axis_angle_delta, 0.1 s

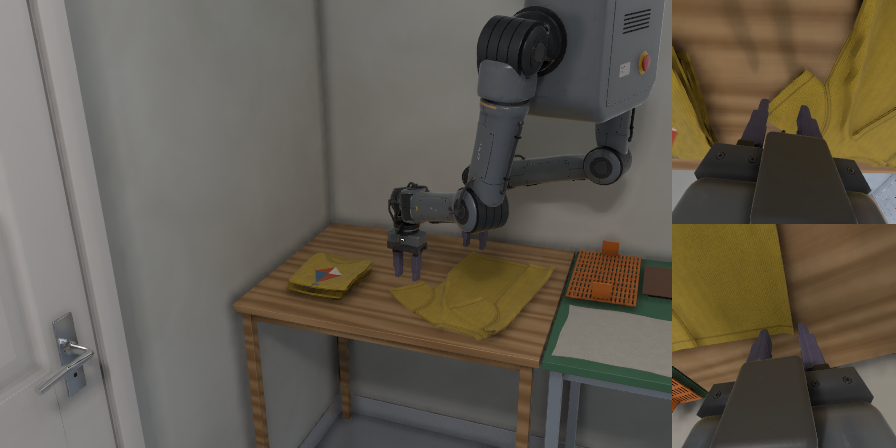R 390 -215 50, 0 0 -100, 99 14 0, 40. L 423 67 49, 0 0 -100, -99 -14 0, 42. Base. Camera -598 1405 841, 64 -68 -36, -74 -68 -5

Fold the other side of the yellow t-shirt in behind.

right position: 0.0 0.0 -1.2
left position: 0.0 0.0 -1.1; rotation: -0.11 -0.80 0.59 0.1
base: 0.0 0.0 0.0
